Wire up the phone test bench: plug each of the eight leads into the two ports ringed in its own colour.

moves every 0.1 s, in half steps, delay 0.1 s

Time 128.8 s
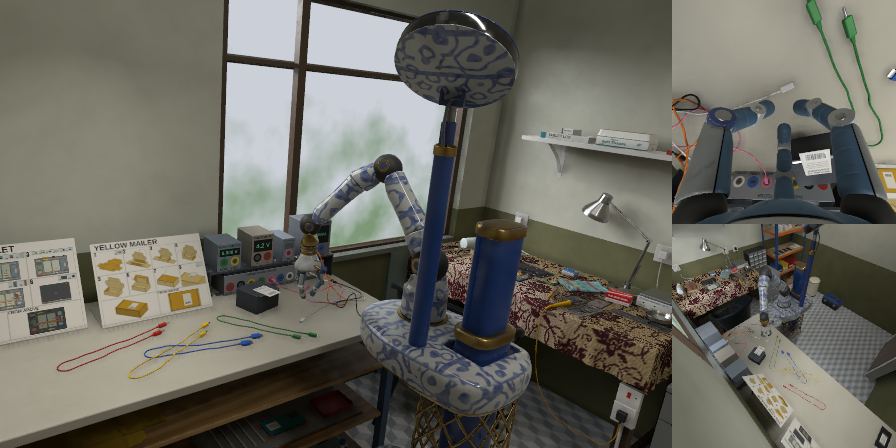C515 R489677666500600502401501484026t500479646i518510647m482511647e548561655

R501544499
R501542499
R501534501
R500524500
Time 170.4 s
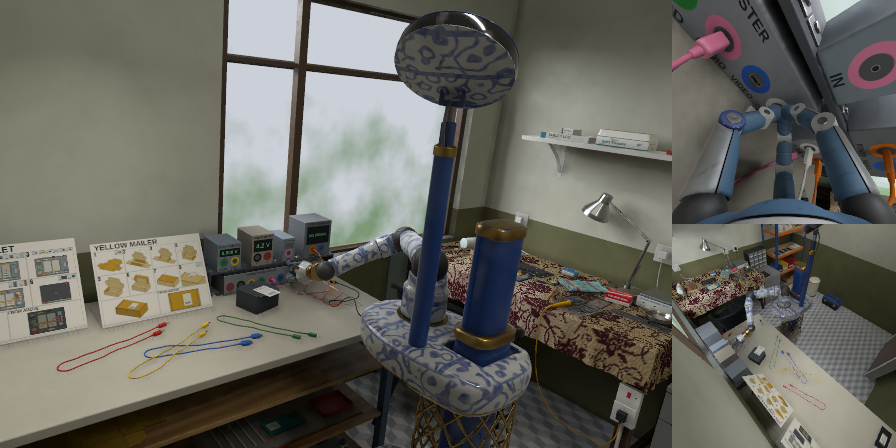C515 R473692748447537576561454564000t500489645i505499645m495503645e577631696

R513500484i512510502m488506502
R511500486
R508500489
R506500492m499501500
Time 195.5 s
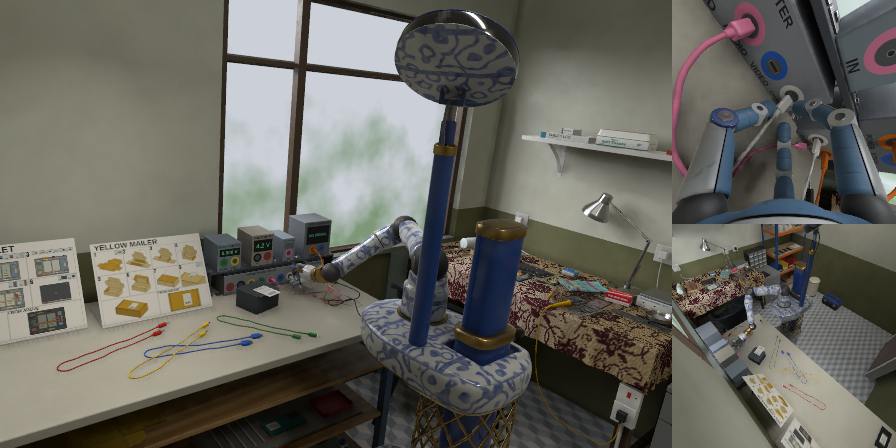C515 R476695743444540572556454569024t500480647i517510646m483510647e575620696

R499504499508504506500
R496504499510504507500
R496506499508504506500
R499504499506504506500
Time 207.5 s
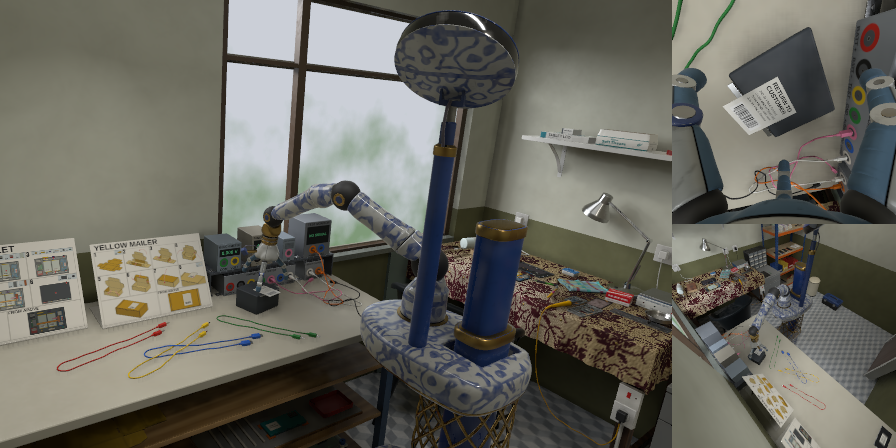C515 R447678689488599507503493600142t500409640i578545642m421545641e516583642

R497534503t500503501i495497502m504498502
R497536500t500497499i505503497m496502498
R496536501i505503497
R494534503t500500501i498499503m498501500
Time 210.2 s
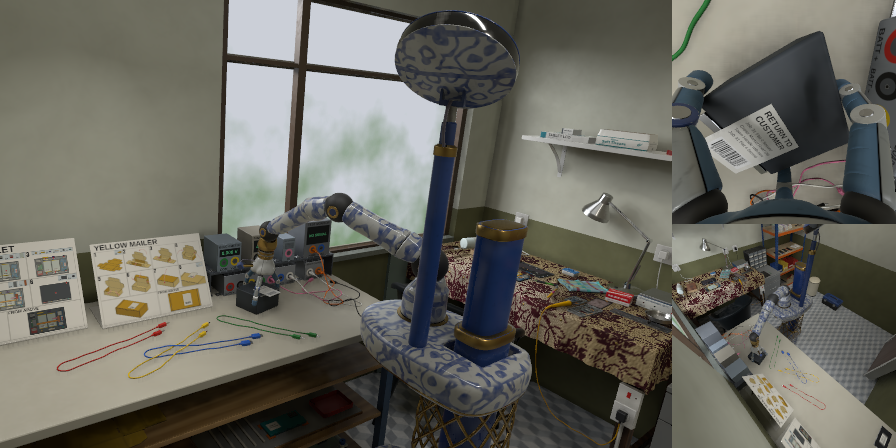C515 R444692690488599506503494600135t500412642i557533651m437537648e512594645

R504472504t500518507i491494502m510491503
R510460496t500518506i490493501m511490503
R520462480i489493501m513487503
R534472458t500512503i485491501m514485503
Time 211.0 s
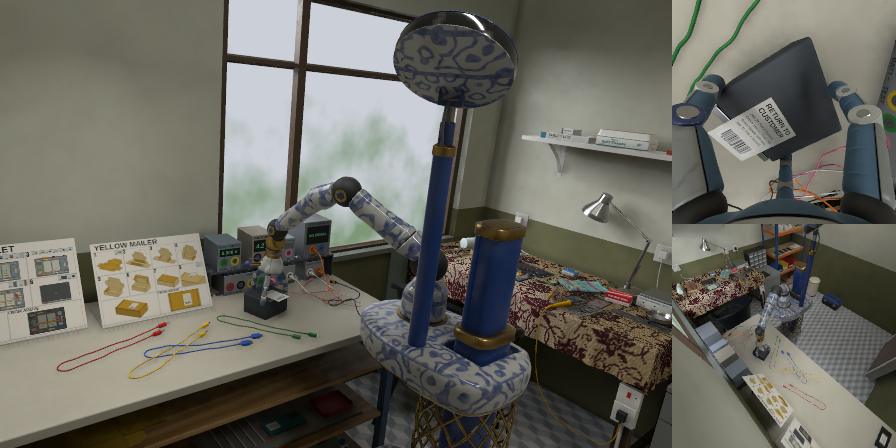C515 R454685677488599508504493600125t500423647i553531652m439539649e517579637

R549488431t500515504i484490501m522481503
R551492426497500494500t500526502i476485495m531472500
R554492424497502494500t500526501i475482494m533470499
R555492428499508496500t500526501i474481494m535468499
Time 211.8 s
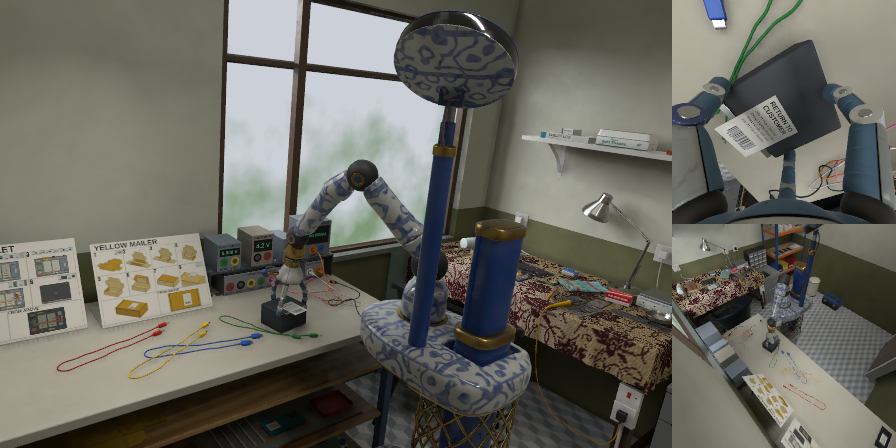C515 R471684656488599509516493599119t500427648i549528650m442544648e526563622

R520490508499522496500t500534501i467482493m540468497
R514488511501518496500t500536502i466483493m541468497
R511488511501512496500t500539502i463485492m540468496
R507488507i462484492m542467495
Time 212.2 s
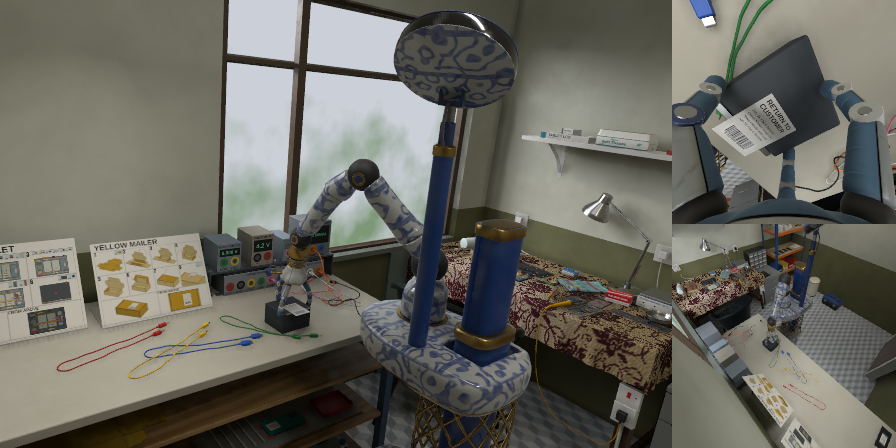C515 R475685656489599510531494595118t500424647i550524650m444541649e527562621

Rt500541502i461483491m543466495
Rt500542501i460482490m544465493
Ri459481489m545465493
Rt500543501i458480489m547464492 B500501500
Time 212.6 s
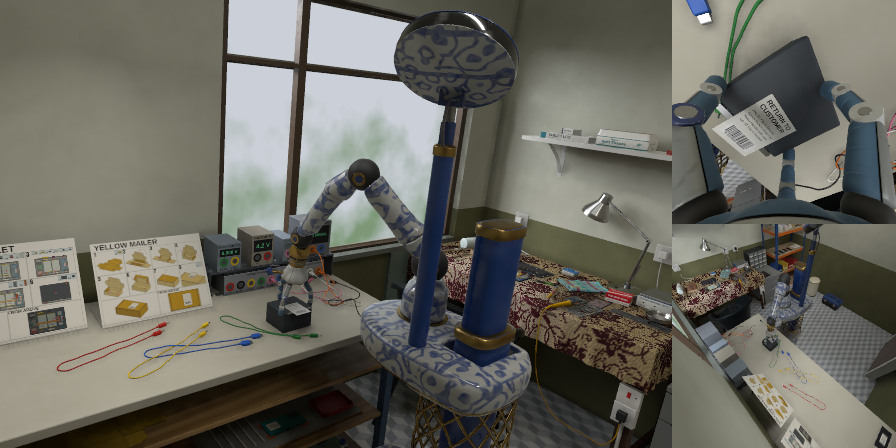C515 R476685657490599509532495595118t500424647i550524650m444541649e527562621

Rt500544501i457479488m548463492 B500504500
Rt500545500i456478487m550462491 B500508500
B500512500
Rt500545500i456476487m552461490 B500516501
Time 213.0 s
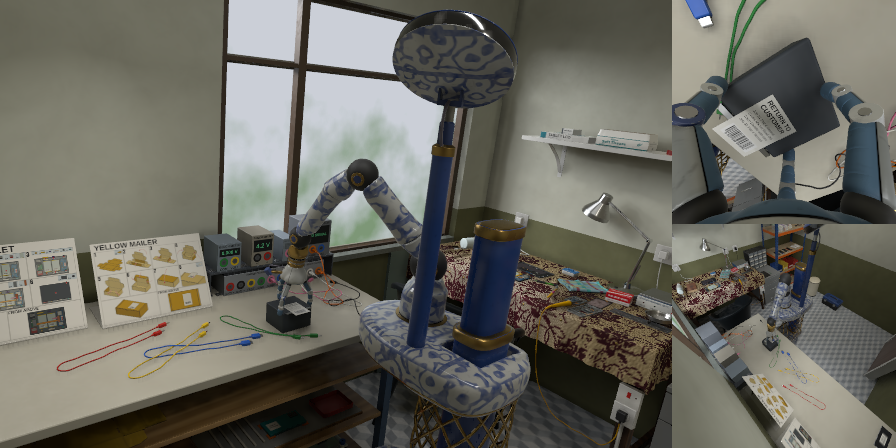C515 R475684656490599510533494594118t500425647i549526650m443542648e526562620

B500520501
Rt500544500i457474487m551462491 B500524500
B500527500
Rm552462490 B500531500
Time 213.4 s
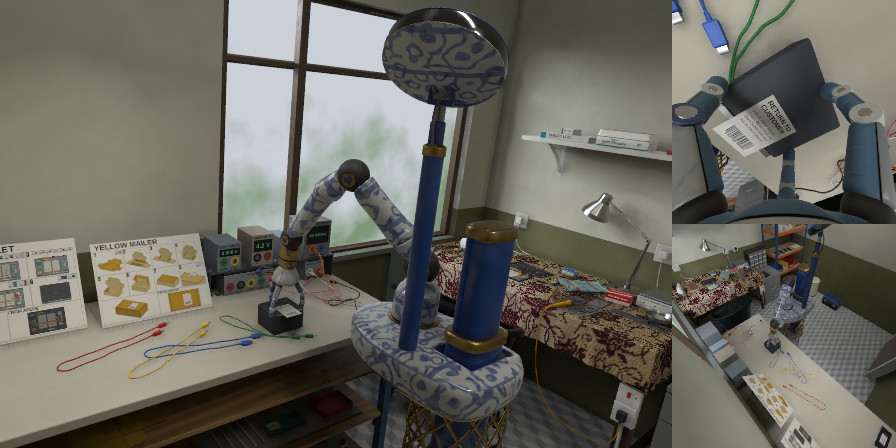C515 R469684652490599511533493594118t500426647i549526650m443542648e519562614

R497492494 B500535500
B500538500
B500540500
B500543500
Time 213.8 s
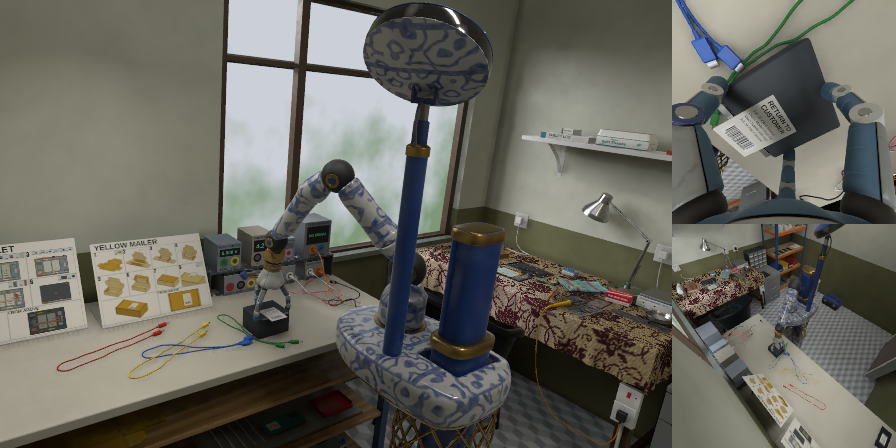C515 R456684641490599511534493594118t500426647i549526650m444542648e508562605

B500546500
B500548500
B500548500
B500550500
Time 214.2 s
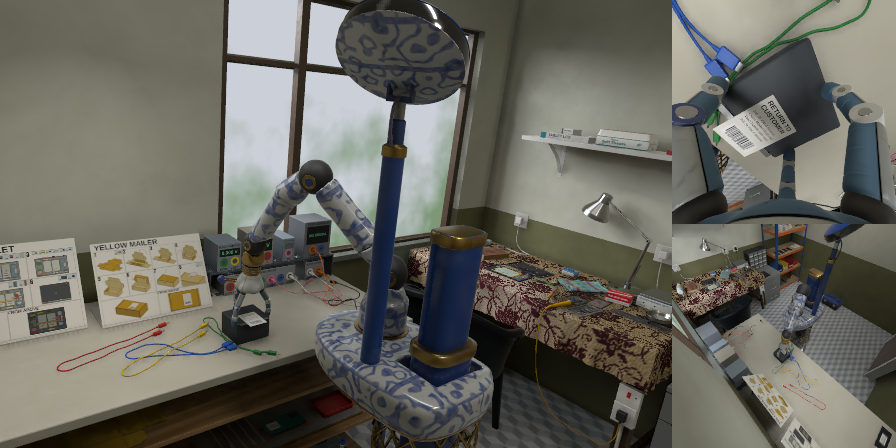C515 R440684629490599511533493594118t500426647i549526650m444542648e492562593

Ri457473486m553462490 B500552500
B500554500
R496492496 B500553500
B499553500
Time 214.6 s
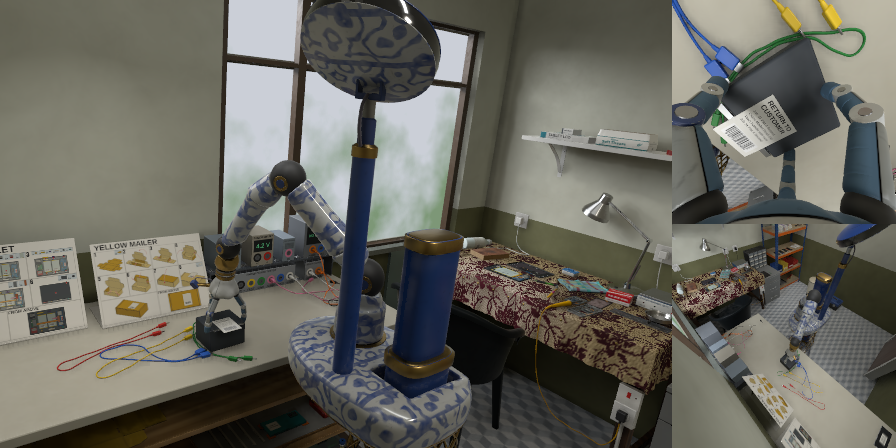C515 R422684615490599511533493594118t500426647i549526650m444542648e475562579

B499553500
B500553500
B500552501
B500552500
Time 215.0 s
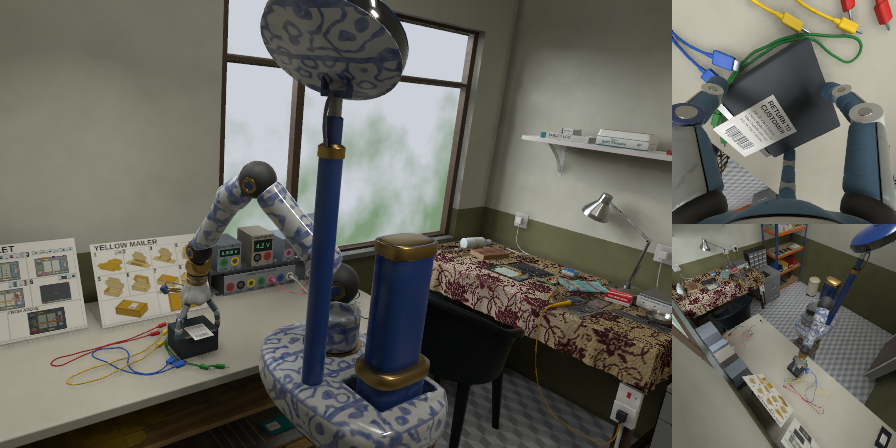C515 R404684601490599511533493594117t500426647i549526650m444542648e457562565

B500551500
B500548500
B500547500
Rt499544500i458472486m553463490 B500545500
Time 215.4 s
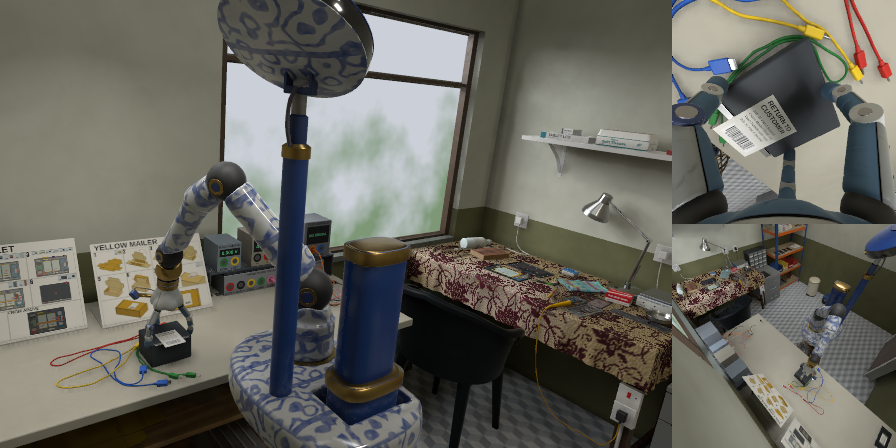C515 R387684588490599511533493594117t500426647i549526650m444543648e440562552

B500542500
B500539500
B500536500
B500533500
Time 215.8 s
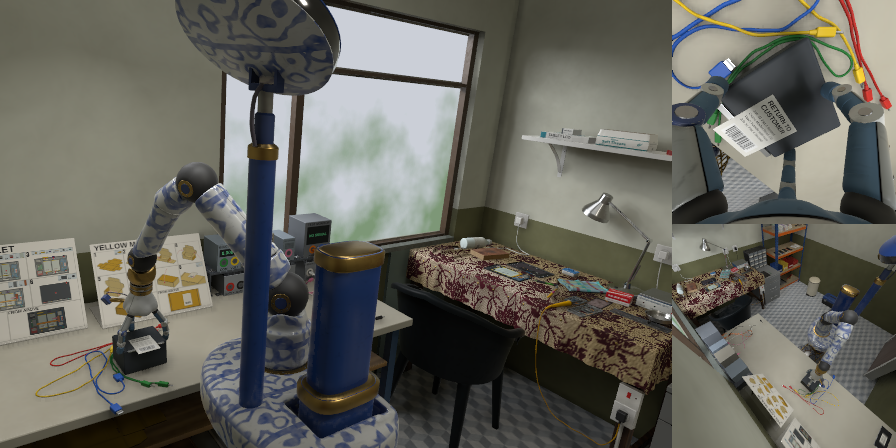C515 R373684576490599511533493594117t500426647i550525650m444543648e425562540

B500530500
B500526500
B500522500
B500518500
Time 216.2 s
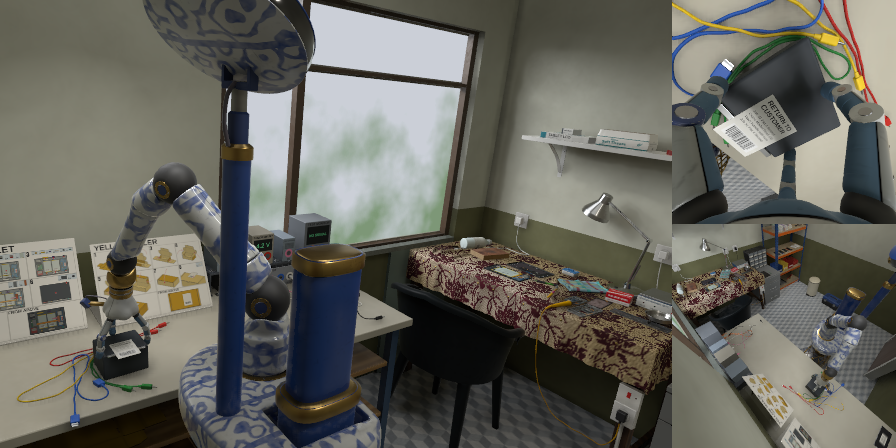C515 R363684569490599511533493594117t500426647i550525650m445543648e415562532

B500514500
B500510500
B500507500
hold
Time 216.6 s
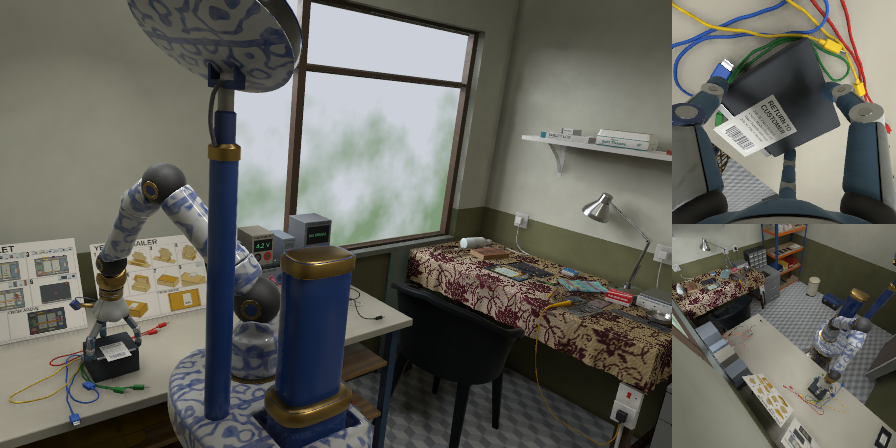C515 R359684566490599511533493594117t500426647i550525650m445543648e410562528

hold
hold
hold
hold
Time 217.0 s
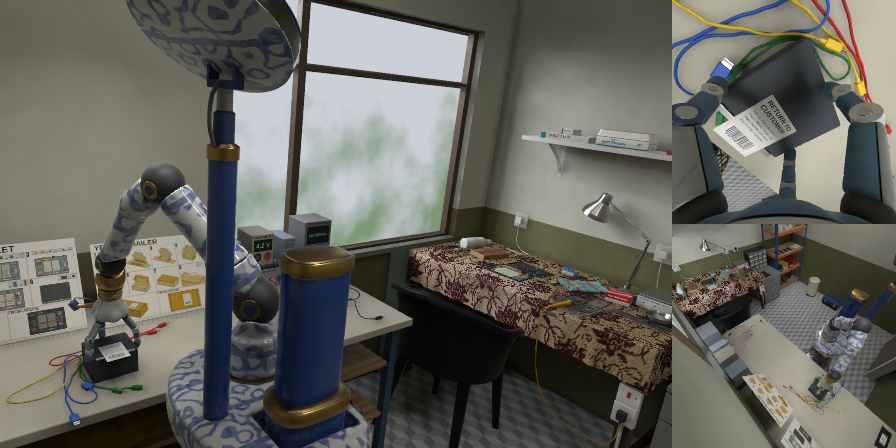C515 R359684565490599510533493594117t500426647i550525650m445543648e409562528

R500490497500500500500
R503490486
R507490470
R513488450t499543500i457472486m551461490
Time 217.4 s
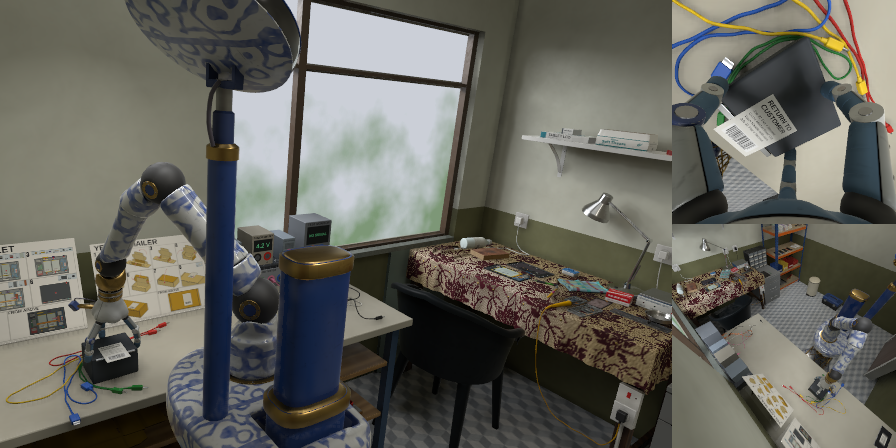C515 R359684564490599511534493594117t500426647i551525650m446544648e410561527

R517488435t499542500i455471486m549458490
R517488429t500544500i453478487m547458491
R517490432497498500500
R514494443
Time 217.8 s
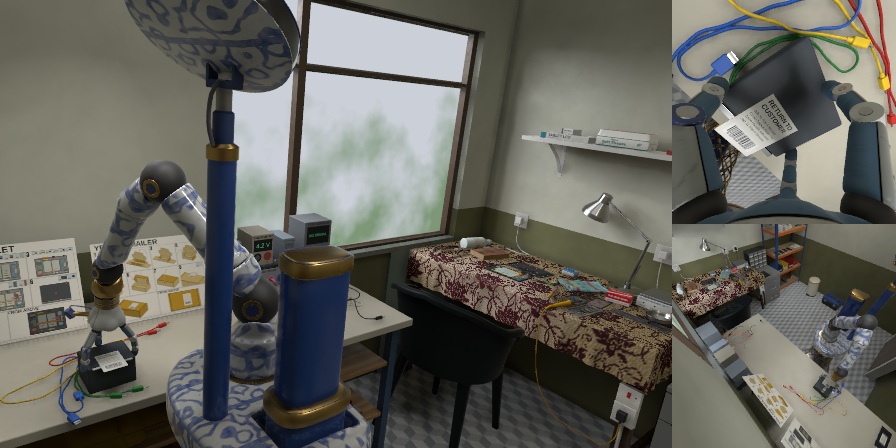C515 R362684551490599511534493594117t500426647i551525650m446544648e412559521

R511498455
R508508466
R507520476t500541499i454473486m548456492
R504526484
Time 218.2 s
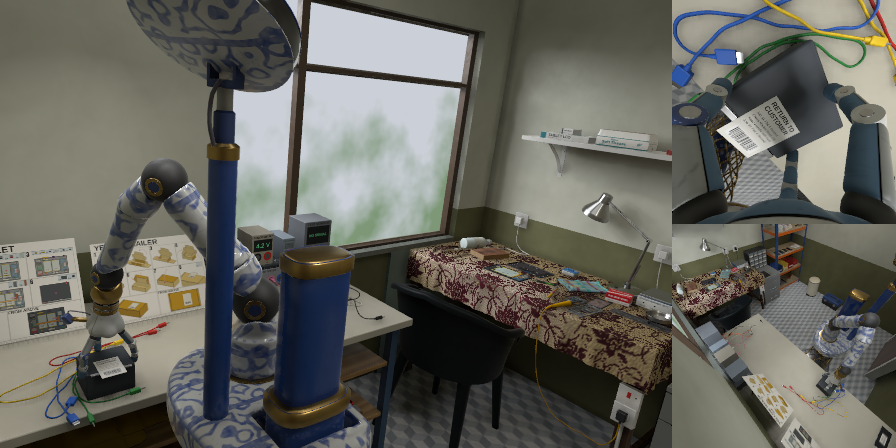C515 R364685545488599510535495594118t500430648i550529650m445547647e413557517

R503530486t500541498i455473487m548456492
R501534487
R501538487
R500538489
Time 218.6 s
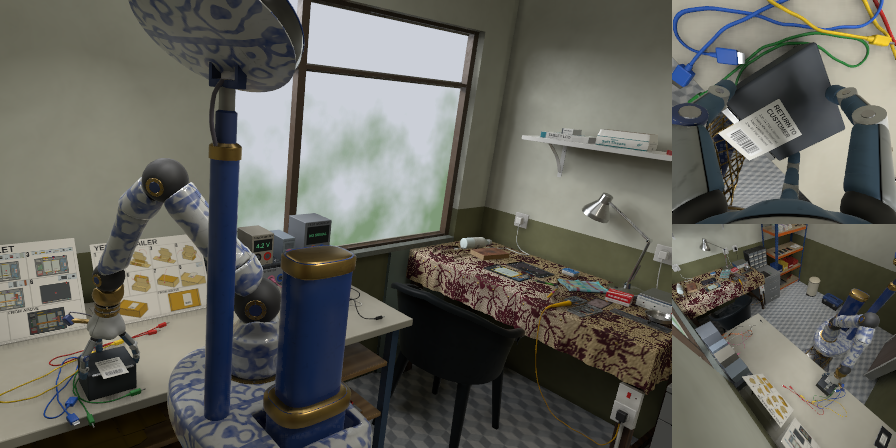C515 R364686545487599510535495594118t500434648i550532649m445551646e413558517

hold
hold
hold
hold
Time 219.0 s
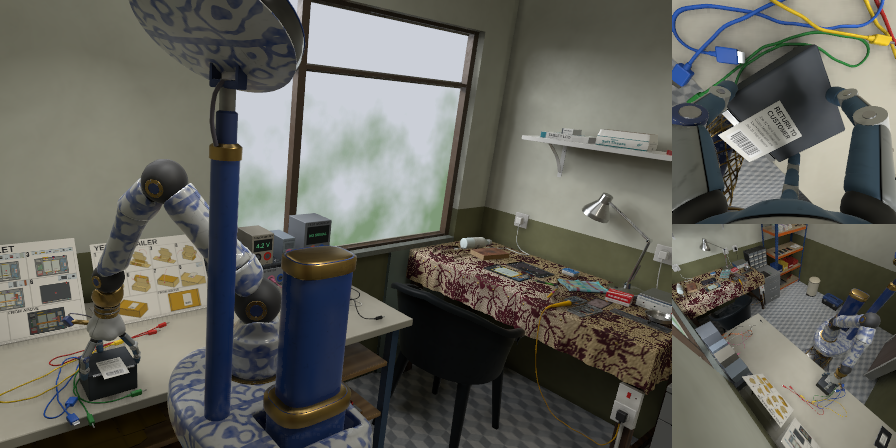C515 R364686544487599511534494594118t500435648i548533649m443552645e413558516

hold
hold
R494494500500500500500
hold
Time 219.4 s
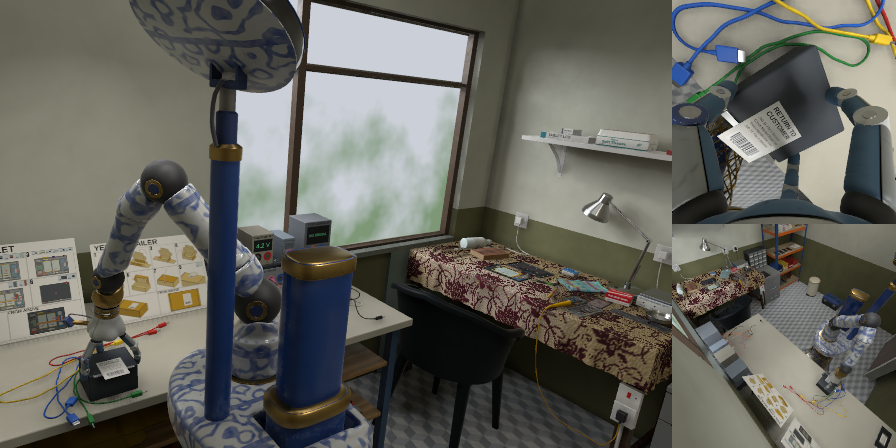C515 R365686544488598512534493594117t500435648i548532649m443551645e413558516

hold
R497498497i459474488m552457494
R500490500500500500500
hold
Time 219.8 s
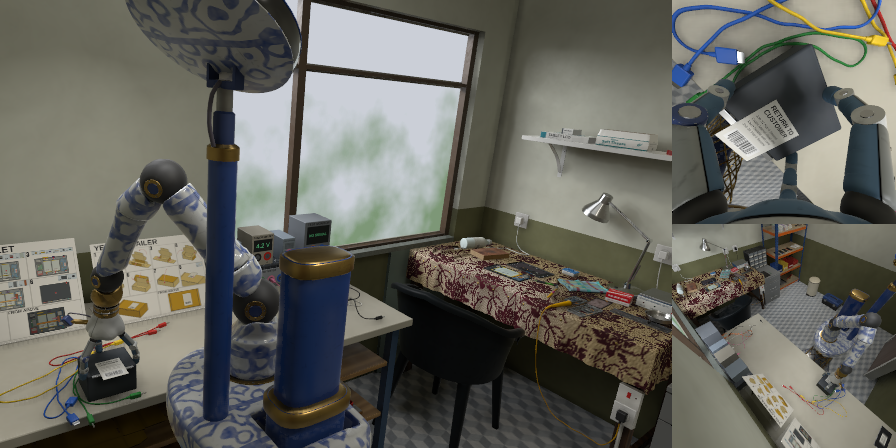C515 R364685544487598512534493594117t500432648i547530650m442548646e414558515

hold
Rm551459494
R500500500t500536501i464479492m546465497
Rt500515502i484491499m519486503
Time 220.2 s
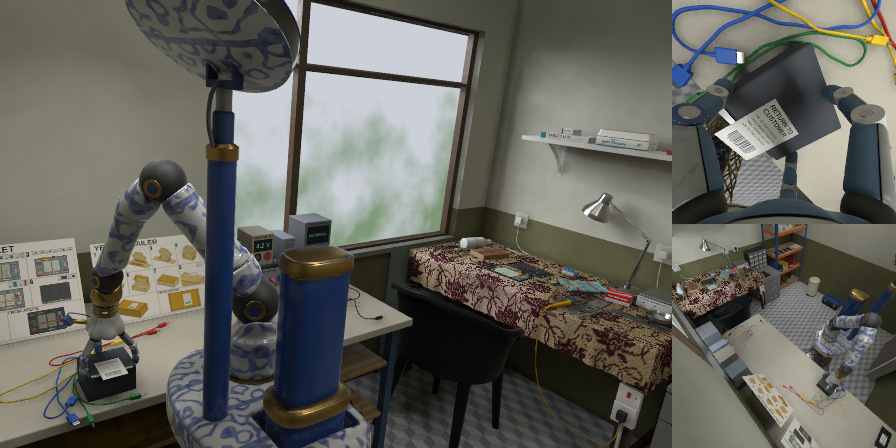C515 R364685544488599512535493594117t500431648i548528650m443547646e414558515

Rt500500499i500501500m499500500
Rt500499500i501501500m499501500
Ri502502500m498501500
Rt500499501i503502501
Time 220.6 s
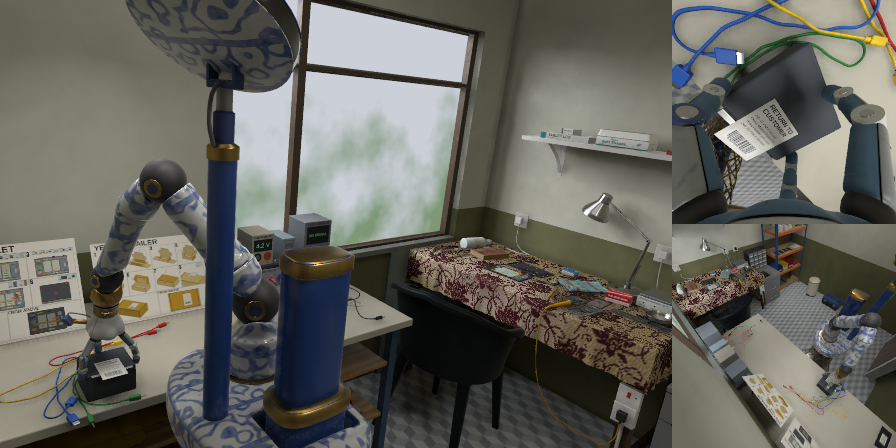C515 R364685544487598512535493594121t500428647i548529650m440549646e414558515

Rt500497500i506504501m496501501
Rt500489499i516509499m489499498
Rt500486496i524513494m483499494
Rt500487495i520511493m485499493
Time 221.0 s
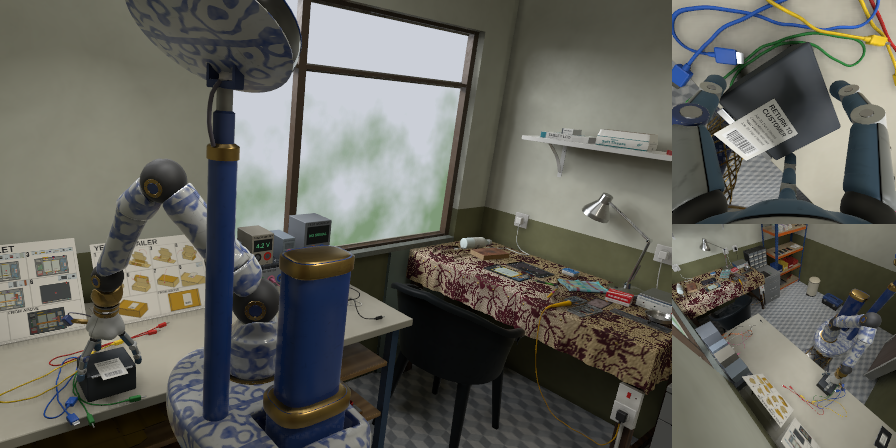C515 R364685545487598512535493594139t500420647i560535650m433549645e414558515

Rm491499496
Rt500498498i505502497m497498499
Rt500501500m501497502
Rm503497502
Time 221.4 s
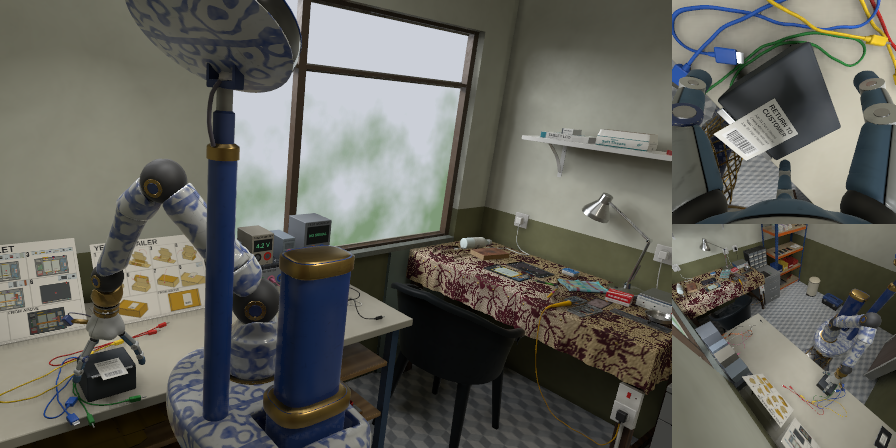C515 R364685545487598512535493594142t500411643i575544644m421547640e414558515

R501502499m502498502
R500508494496498496500
R503512489493496493500
R504494487
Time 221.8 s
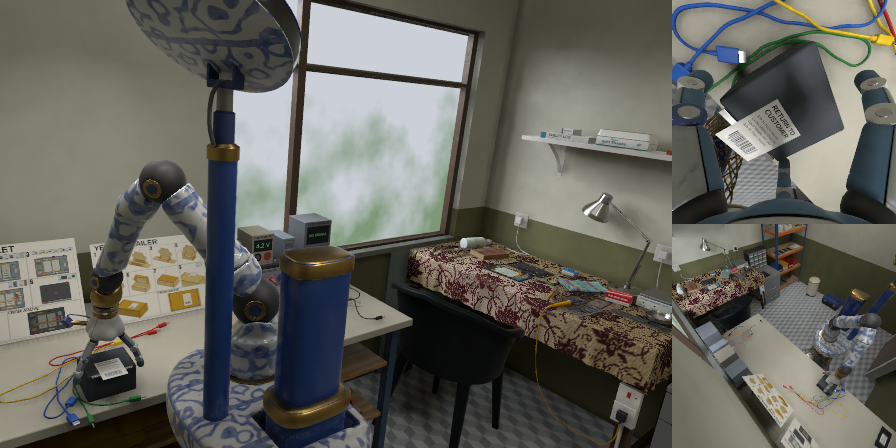C515 R364687544489599510533494594142t500412643i576544643m423545643e413558516

R507466490
R508444489
R510440487
R508448489
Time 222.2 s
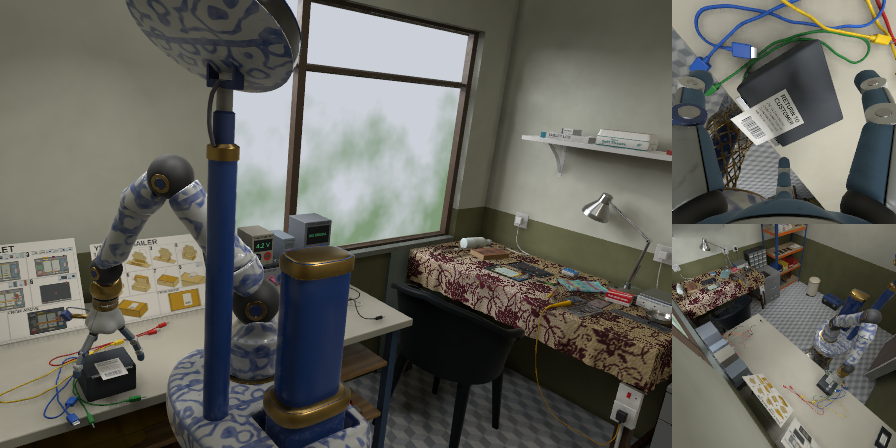C515 R366680541490599509533495594142t500412643i576544643m423545643e418555515

R507460490
R504478496
hold
hold
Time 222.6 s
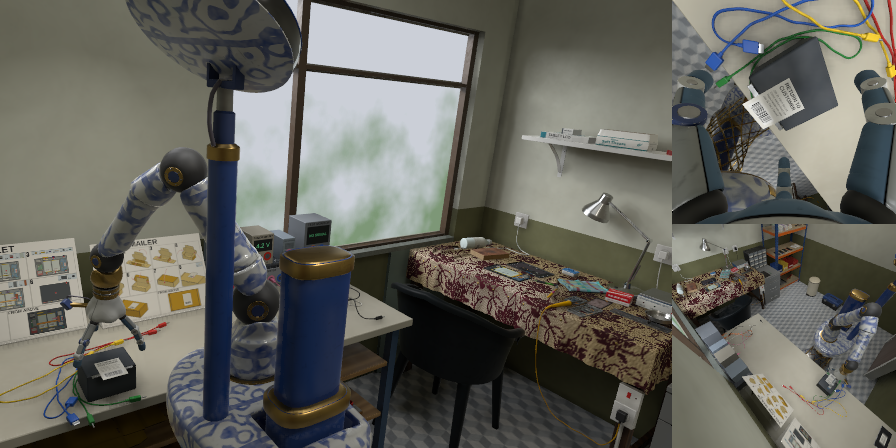C515 R367672539490599509533495594142t500412643i576544643m423545643e425550513

R500500500
Rm501499501
Rt500502501i498499501m502498502
Rt500504503i496498503m504497503
Rt500505503i496498503m505497503
hold
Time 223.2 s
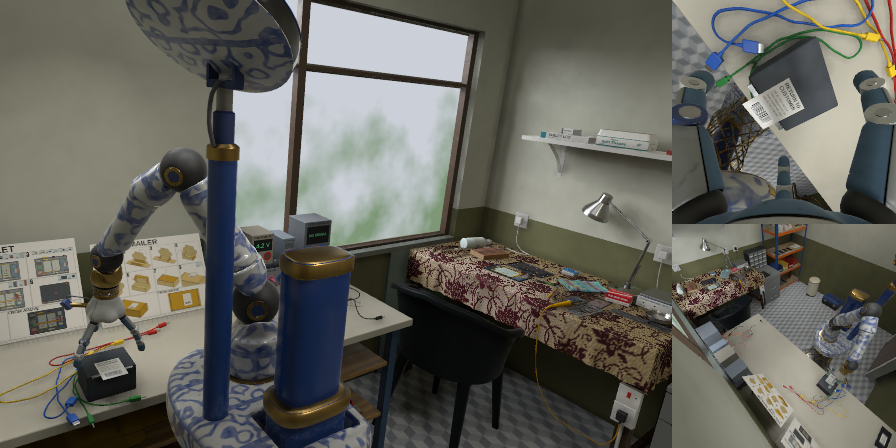C515 R367672539490599509533495594142t500414644i574543644m425543644e425550513

Ri498499501
hold
hold
R494500506501494501500t500502500i498499500m502499500
R489502514501488501500t500505500i495497500m505497500
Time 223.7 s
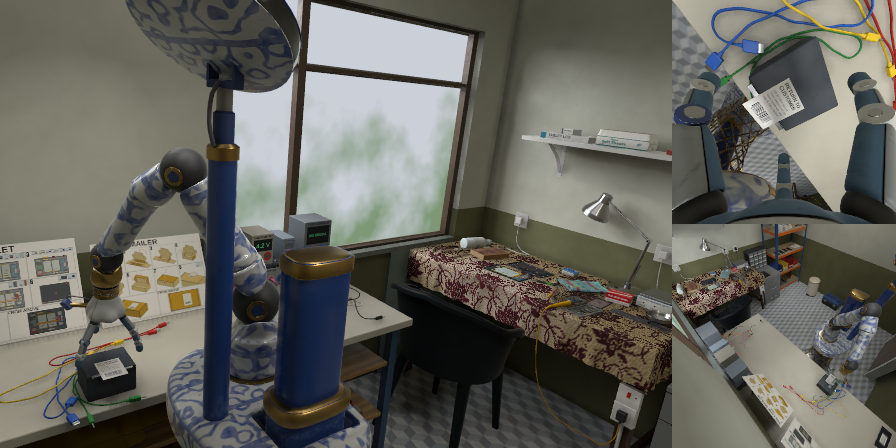C515 R367672539490599509533495594142t500418647i571541646m429541646e425550513

R484502521501484501500
R482502524501480501500t500504500i496498500m504498500
R482504524501480501500t500503500i496498500m504498500
R480504525501478501500t500503500i496498500m504498500
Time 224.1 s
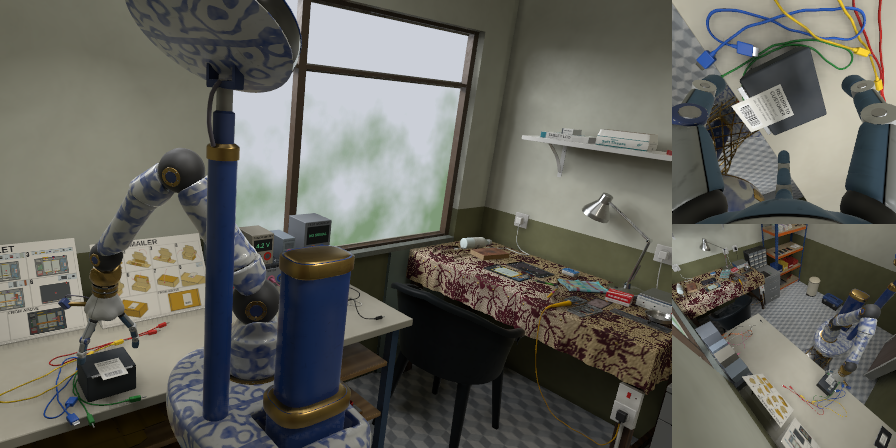C515 R364672543488599509522494597137t500423647i566538647m434538647e423551516

R482502527501478501500t500503500i496498500m504498500
R482502527501480504500t500503500i496498500m504498500
R483504525501480504500t500503500i496498500m504498500
R482504524501480501500t500503500i496498500m504498500
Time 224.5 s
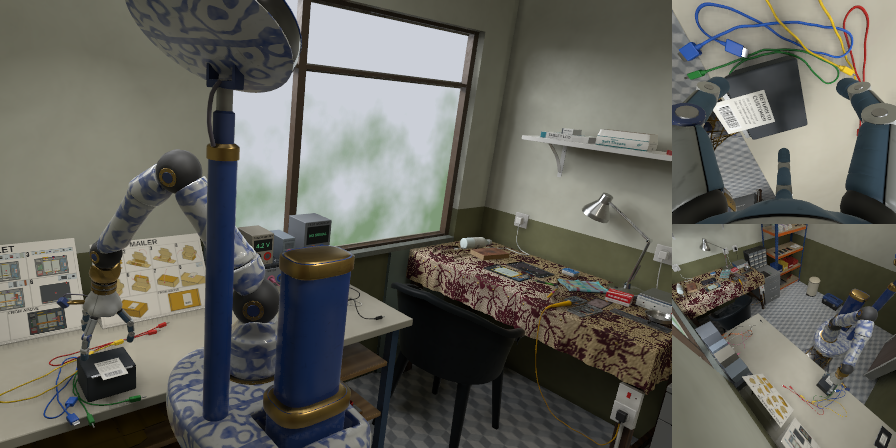C515 R360673549486599508506492600126t500427647i561535647m439535647e420553521

R480502525501478501500t500503500i496498500m504498500
R480502525500478503500t500503500i496498500m504497500
R482504527500480503500t500504500i496497500m504497500
R480504525501480504500t500504500i496497500m504497500
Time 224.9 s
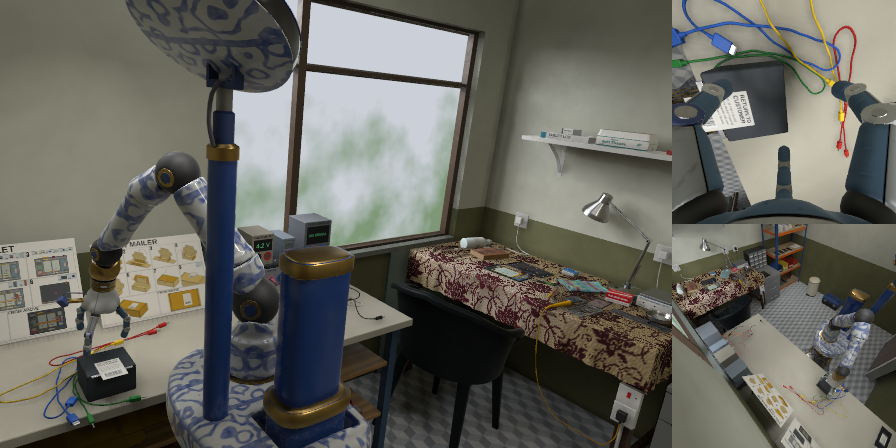C515 R356674554483598507490491599116t500432647i556533647m444533647e418555526

R482502524501478504500t500504500i496497500m504498500
R480502525500478503500t500504500i496498500m504498500
R482504527500480503500t500504500i496498500m505498500
R480504525500480503500t500504500i496498500m504498500
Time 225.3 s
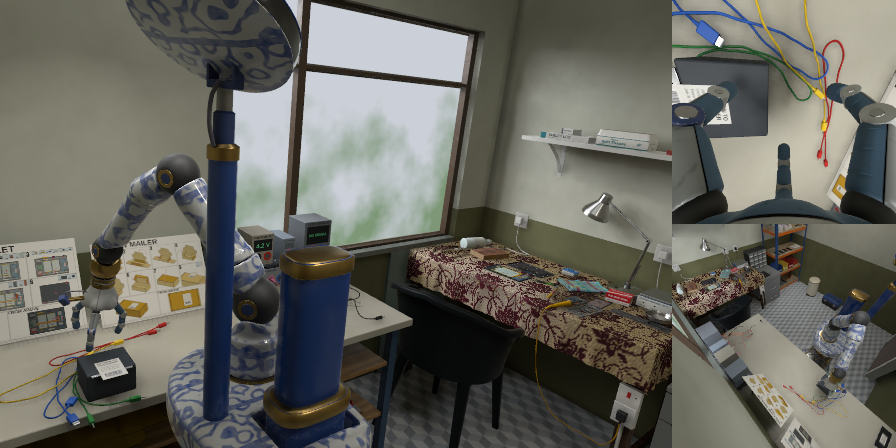C515 R351674560480598505475490596106t500437647i551530647m448530647e416557532

R482502524500480503500t500504500i496498500m504497500
R480502525501478504500t500504500i496497500m504497500
R482504527501478504500t500504500i496497500m504497500
R482506527500480503500t500504500i496497500m505498500
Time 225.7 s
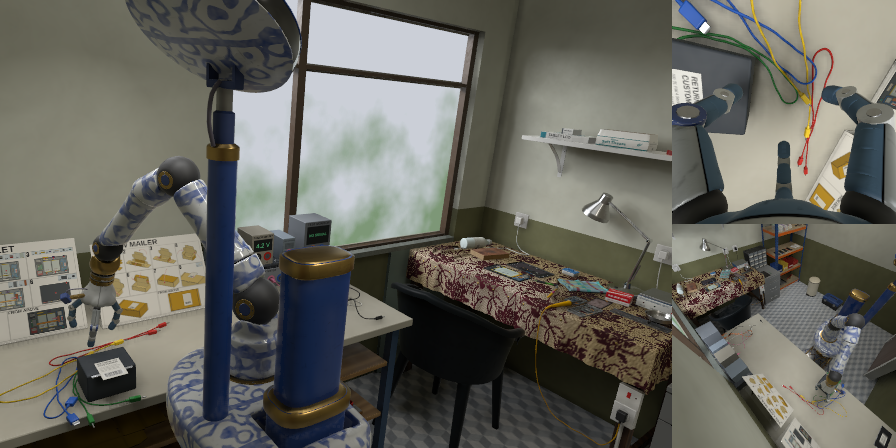C515 R347675565478598502460489591095t500442647i547527647m453527647e415559538

R484512521500484503500t500504500i496498500m505498500
R487518516500486503500t500504500i496498500m505498500
R493520510500490503500t500503500i496498500m504497500
R497522506t500504500i496498500m504497500
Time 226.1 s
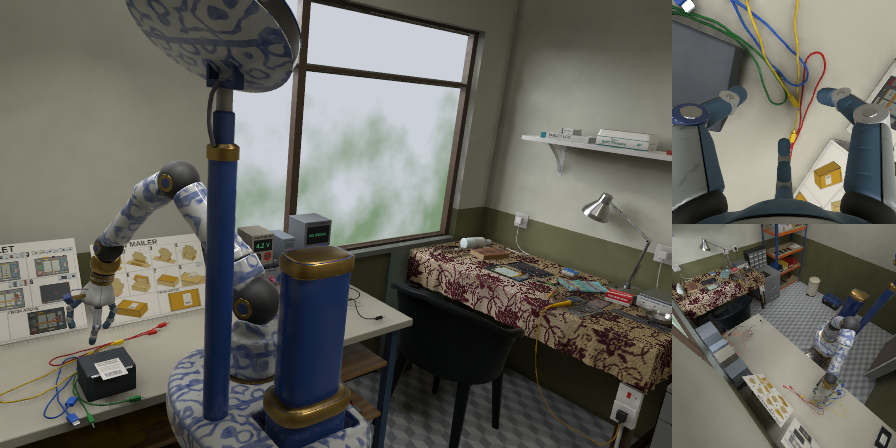C515 R344677570476597500450488586086t500446647i543525647m458524647e413563544

R497522503500498500500t500505500i496498500m504497500
R499520501t500505500i496498500m504498500
R500520500t500505500i496497500m504498500
R500520500t500505500i496497500m504498500
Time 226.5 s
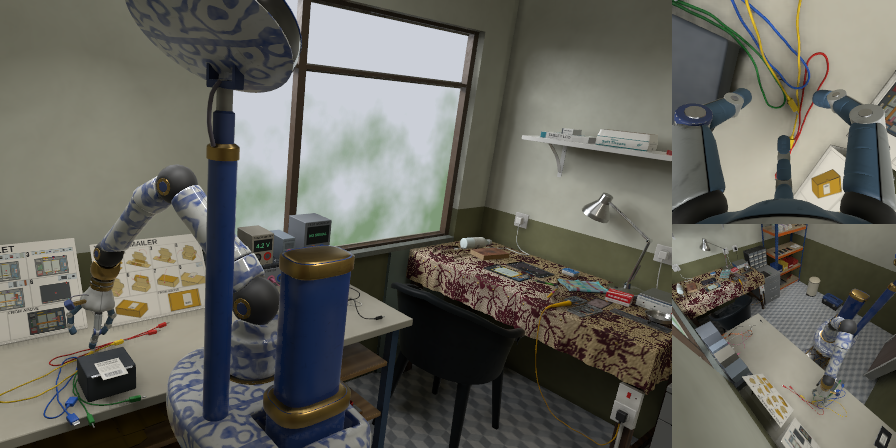C515 R343682571476597499447488584075t500451647i539522647m463521647e411566547

R500522500t500505500i496497500m504498500
R500522500t500505500i495498500m504498500
R503522500t500505500i495498500m504497500
R501522499t500505500i495498500m504497500
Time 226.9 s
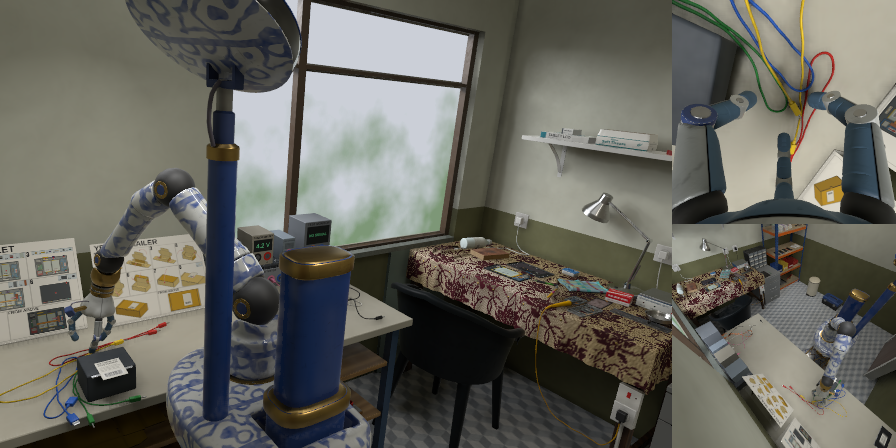C515 R343687571476597499447488584063t500458647i533519647m468519647e409568548

R500520500t500505500i495497500m504497500
R500518500t500506500i495497500m505498500
Rt500506500i495497500m505498500
Rt500506500i495497500m505498500
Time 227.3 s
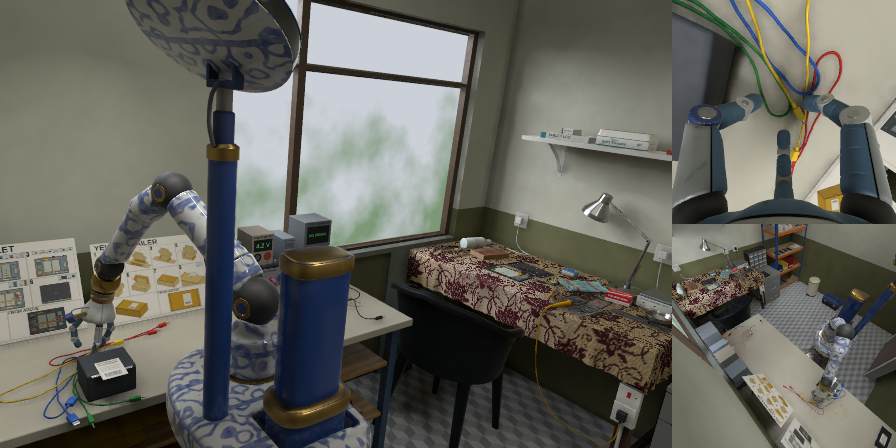C515 R343692571476597499447488584050t500464647i528516647m472516647e407571549

Rt500506500i495497500m504497500
R500500500t500506500i495497500m504497500
Rt500506500i495497500m504497500
Rt500506500i495497500m505498500
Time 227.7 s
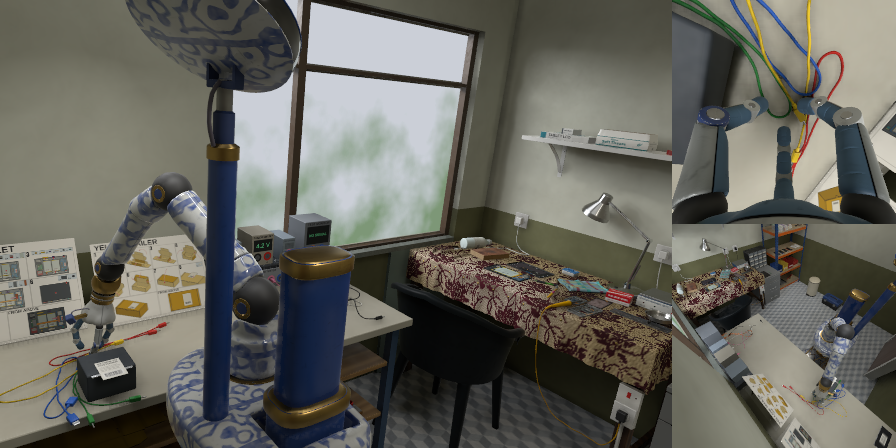C515 R343692571476597499447488584037t500472647i522513647m478513647e407571549

Rt500506500i495497500m505498500
Rt500506500i495497500m505498500
Rt500506500i495497500m504497500
Rt500506500i495497500m504497500
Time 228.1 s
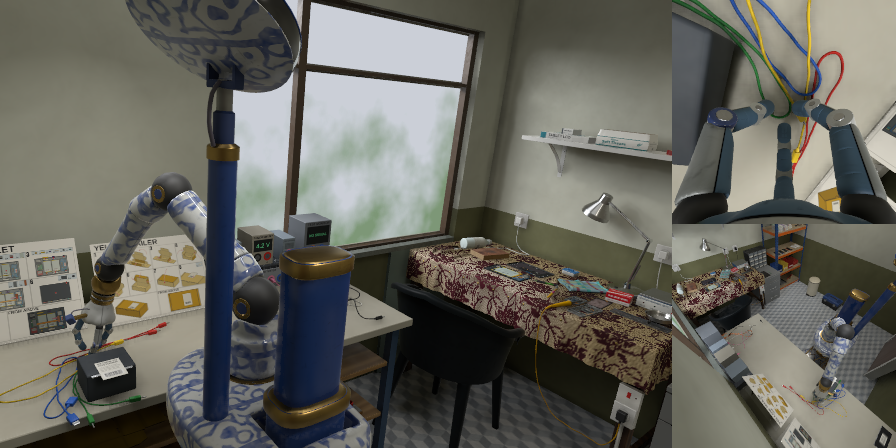C515 R343692571476597499447488584023t500480647i516509647m483510647e407571549

Rt500506500i495497500m505497500
Rt500506500i495497500m505497500
Rt500505500m505497500
R500500500t500503499i495497498m504498498
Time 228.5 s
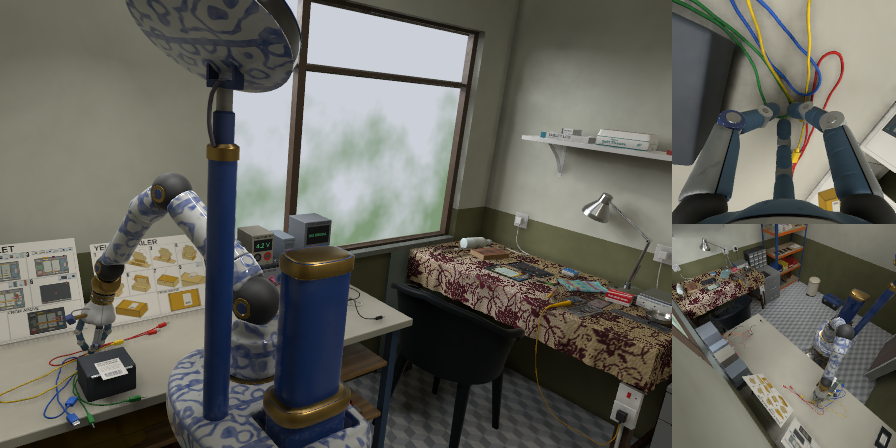C515 R343692571476597499447488584010t500487647i510506647m488507647e407571549

R500508500t500507497i491494495m509495495
R500516500t500501500i500500499m501499500
R500520500i502501501
R503522500m499501501
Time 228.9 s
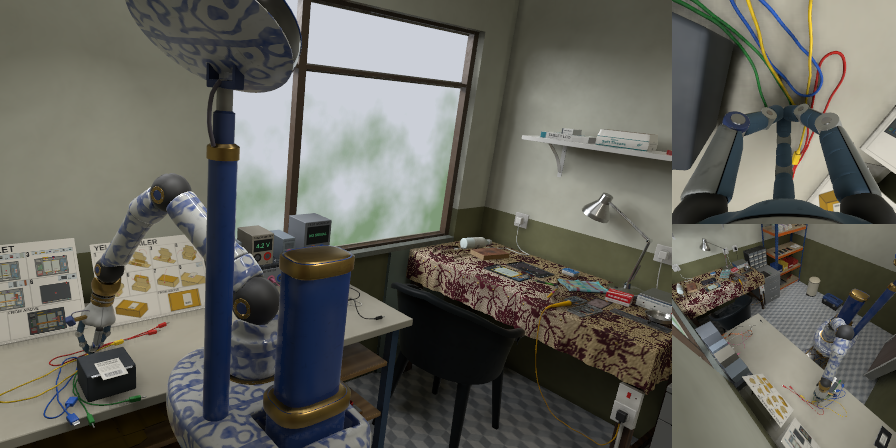C515 R343694571476597499447488584000t500491646i506503646m493504645e406572550

R503520500
R501518499
R501516499
R500516500
